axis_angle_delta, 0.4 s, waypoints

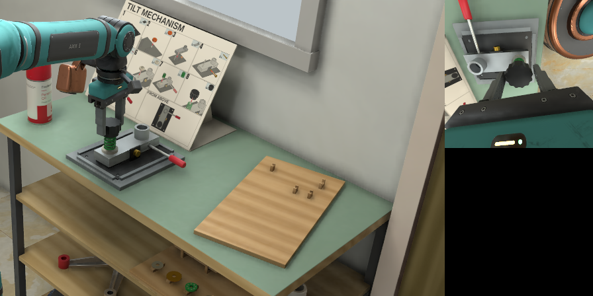R 523 62 118, 0 -1 -100, -100 -5 0, 59. Camera -688 -955 962, 75 44 -49, 55 -83 10

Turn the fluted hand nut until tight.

position: 0.0 0.0 0.0; rotation: 0.00 0.00 1.00 49.3; gripper: 5.5
